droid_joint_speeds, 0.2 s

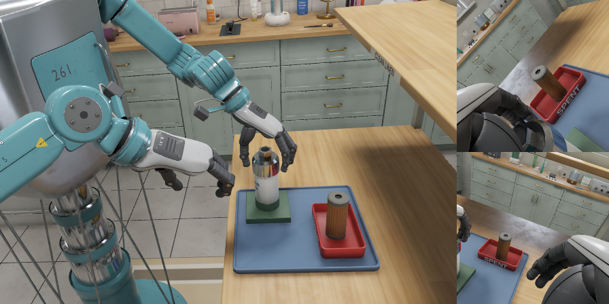R joints 31 55 -36 130 48 -66 58, 422 -166 1034, -4 40 -91, 99 10 0, 55, tips 15 12 124, 21 82 125, 4 82 125. L joints 41 17 -56 102 11 -87 56, 487 54 938, 0 -1 -100, -100 3 0, 68, tips 15 -5 125, 22 -88 126, 3 -88 126. Torso joints 395. Base. Camera 621 -611 1378, -26 82 -51, 96 26 -9

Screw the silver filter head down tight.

[0.00, 0.00, 0.00, 0.00, 0.00, 0.00, 0.00, 0.42, 0.000, 0.000, 0.000, 0.000, 0.000, 0.000, 0.000, 0.000, 0.000, -0.06, -0.79, 0.16, -0.60, -0.97, -1.15, 1.37, 0.30, 0.000, -0.007, 0.000, 0.000, 0.000, 0.000, 0.002, 0.009, 0.000, 0.000, 0.000, 0.000, 0.00]
